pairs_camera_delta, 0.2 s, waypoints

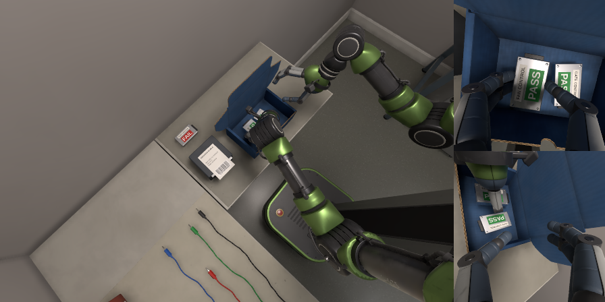R 192 -213 769, -75 10 65, -49 -75 -44, 58, tips 0 -38 145, 12 37 147, -12 37 147. L 108 -84 857, -21 9 97, 63 -75 21, 47, tips 0 32 145, 12 -31 147, -12 -32 147. Base. Camera 847, -3 -28 -96

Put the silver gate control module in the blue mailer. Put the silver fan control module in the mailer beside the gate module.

R: position x=+9 y=-35 z=-25 rotation rx=-15.1 ry=+0.6 rz=+18.0 grip=-1 thumb thumb_x=+0 thumb_y=+0 thumb_z=+0 index index_x=+0 index_y=+0 index_z=+0 middle middle_x=+0 middle_y=+0 middle_z=+0 | L: position x=+0 y=+6 z=+18 rotation rx=+0.2 ry=-0.1 rz=+0.0 grip=-15 thumb thumb_x=+0 thumb_y=-4 thumb_z=-1 index index_x=+0 index_y=+4 index_z=-1 middle middle_x=+0 middle_y=+4 middle_z=-1 | base forward=+0 left=+0 turn_left=+0.0
